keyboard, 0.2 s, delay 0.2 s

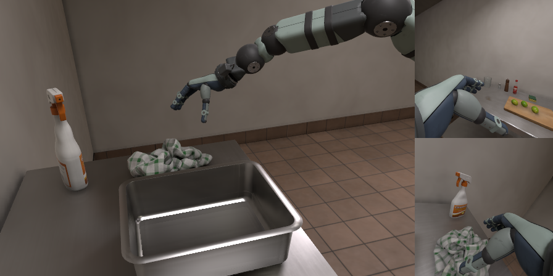R -60 322 824, -42 85 -31, -77 -16 62, 81, tips 13 -11 103, 18 89 104, 3 89 106, -10 90 102. L 627 204 220, -88 45 18, 33 30 89, 81, tips 13 10 103, 18 -89 104, 3 -89 105, -11 -90 102. Camera 1414, -2 43 90, 100 4 0

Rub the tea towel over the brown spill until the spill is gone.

R> d4 r4 k1 l1
